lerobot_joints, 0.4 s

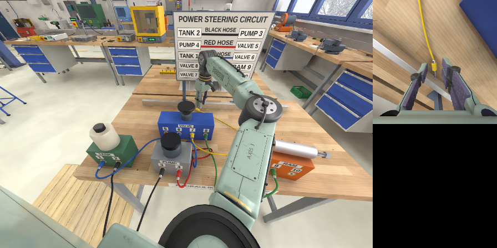R joints 16 102 -87 61 101 -97 -15, 843 181 74, 0 3 -100, -88 47 2, 33. Torso joints 616. Base. Head 22 44. Camera 232 31 499, 67 27 -69, 38 -93 0
{"j1.pos": 15.6, "j2.pos": 101.9, "j3.pos": -86.8, "j4.pos": 61.1, "j5.pos": 100.5, "j6.pos": -97.2, "j7.pos": -15.0, "grip.pos": 27, "t1.pos": 615.6, "forward.pos": 0.0, "left.pos": 0.0, "turn_left.pos": 0.0, "pan.pos": 22.0, "tilt.pos": 44.0}

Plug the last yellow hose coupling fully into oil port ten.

{"j1.pos": 15.7, "j2.pos": 101.7, "j3.pos": -87.4, "j4.pos": 60.8, "j5.pos": 100.4, "j6.pos": -94.5, "j7.pos": -20.8, "grip.pos": 27, "t1.pos": 616.1, "forward.pos": 0.0, "left.pos": 0.0, "turn_left.pos": 0.0, "pan.pos": 22.0, "tilt.pos": 44.0}
